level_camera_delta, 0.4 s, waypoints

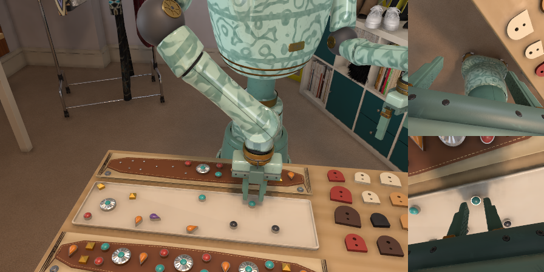R 118 587 588, 0 100 0, 99 0 -13, 27. L 544 527 790, 0 100 0, -88 0 -48, 110. Base. Camera 628, 0 57 82, 100 1 0

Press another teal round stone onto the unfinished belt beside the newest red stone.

R499505499500500500500 L500500500
